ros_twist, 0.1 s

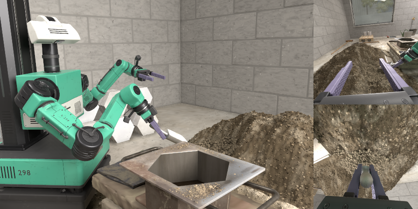R 497 34 262, 53 17 -83, -20 98 7, 21. L 454 340 473, 77 -61 -17, -62 -79 0, 80. Camera 580 -1072 633, -9 97 -21, 100 9 -3

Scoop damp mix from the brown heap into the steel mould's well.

right_twist: {linear: {x: 0.091, y: 0.022, z: -0.083}, angular: {x: 0.00, y: 0.04, z: 0.02}}
right_gripper: {position: 0.000}
left_twist: {linear: {x: 0.000, y: 0.000, z: 0.000}, angular: {x: 0.00, y: 0.00, z: 0.00}}
left_gripper: {position: 0.080}
